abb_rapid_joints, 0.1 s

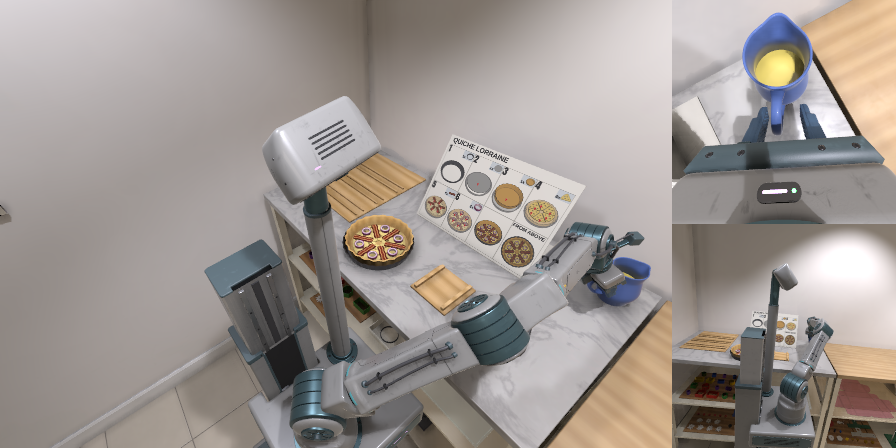R joints -52 52 48 61 -55 54 35, 285 723 77, 23 48 -85, 91 -42 1, 45. Torso joints 376. Base. Camera 358 -87 820, -64 40 -65, 60 79 -10
MoveAbsJ [-52.0,52.0,48.3,60.6,-54.9,54.1,35.4], vmax, fine, tool0;
g_MoveTo 44.8;
Set_torso [376.3];
Set_base [0.0,0.0,0.0];

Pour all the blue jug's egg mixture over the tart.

MoveAbsJ [-52.0,52.7,47.0,62.7,-55.8,51.4,37.1], vmax, fine, tool0;
Set_base [-0.1,0.0,0.0];
